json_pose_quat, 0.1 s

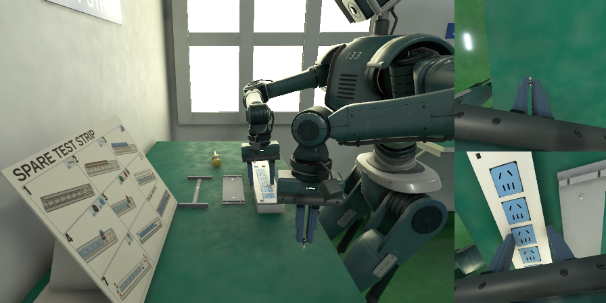R 351 37 42, -8 0 -100, 100 0 -8, 52. L 310 400 87, 0 -1 -100, 99 -13 0, 8. Base. Camera 453 887 402, 0 -96 -30, -100 0 0
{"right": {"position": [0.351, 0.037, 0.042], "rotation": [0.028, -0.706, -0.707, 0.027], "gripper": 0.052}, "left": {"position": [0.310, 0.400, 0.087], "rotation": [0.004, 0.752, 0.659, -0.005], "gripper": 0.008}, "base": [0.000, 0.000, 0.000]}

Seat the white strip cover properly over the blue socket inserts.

{"right": {"position": [0.351, 0.037, 0.040], "rotation": [0.037, -0.706, -0.706, 0.039], "gripper": 0.050}, "left": {"gripper": 0.000}}
